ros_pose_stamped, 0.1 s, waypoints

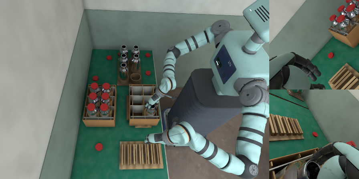R 462 127 189, -2 2 -100, 88 48 -1, 37, tips 11 10 104, 19 60 105, 3 60 105. L 502 376 311, 0 1 -100, -100 0 0, 16, tips 12 -26 105, 20 -54 105, 5 -54 106. Base. Camera 640 567 1086, -7 -54 -84, -100 3 6
right_pose: {position: {x: 0.4616, y: 0.1267, z: 0.1893}, orientation: {x: -0.512, y: -0.859, z: -0.002, w: 0.012}}
right_gripper: {position: 0.0373}
right_thumb: {thumb_x: 0.0109, thumb_y: 0.0104, thumb_z: 0.1044}
right_index: {index_x: 0.0195, index_y: 0.0604, index_z: 0.1053}
right_middle: {middle_x: 0.0029, middle_y: 0.0601, middle_z: 0.1052}
left_pose: {position: {x: 0.5021, y: 0.3764, z: 0.3110}, orientation: {x: -0.706, y: 0.708, z: 0.001, w: 0.003}}
left_gripper: {position: 0.0156}
left_thumb: {thumb_x: 0.0123, thumb_y: -0.0255, thumb_z: 0.1049}
left_index: {index_x: 0.0201, index_y: -0.0536, index_z: 0.1052}
left_middle: {middle_x: 0.0054, middle_y: -0.0539, middle_z: 0.1055}
base: {forward: 0.0000, left: 0.0000, turn_left: 0.000}

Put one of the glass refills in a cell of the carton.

right_pose: {position: {x: 0.4615, y: 0.1267, z: 0.1893}, orientation: {x: -0.512, y: -0.859, z: -0.002, w: 0.012}}
right_gripper: {position: 0.0395}
right_thumb: {thumb_x: 0.0105, thumb_y: 0.0108, thumb_z: 0.1044}
right_index: {index_x: 0.0195, index_y: 0.0633, index_z: 0.1053}
right_middle: {middle_x: 0.0029, middle_y: 0.0630, middle_z: 0.1052}
left_pose: {position: {x: 0.5024, y: 0.3764, z: 0.3110}, orientation: {x: -0.706, y: 0.708, z: 0.001, w: 0.003}}
left_gripper: {position: 0.0152}
left_thumb: {thumb_x: 0.0125, thumb_y: -0.0255, thumb_z: 0.1049}
left_index: {index_x: 0.0200, index_y: -0.0536, index_z: 0.1052}
base: {forward: -0.0005, left: -0.0007, turn_left: 0.001}
